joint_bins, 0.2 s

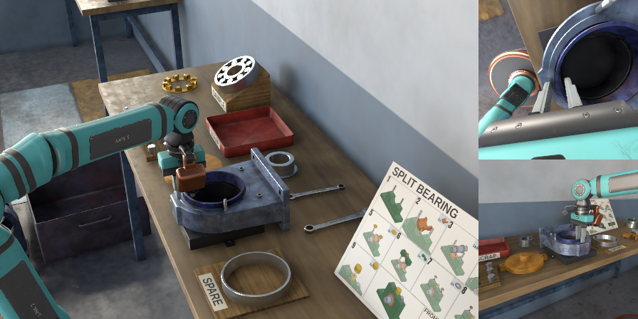R joints -14 -19 117 0 82 119, 445 97 109, 0 0 -100, 97 -25 0, 26. Camera -221 -1222 1054, 46 73 -50, 83 -56 -5

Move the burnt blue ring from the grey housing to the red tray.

128 128 128 128 128 128 61
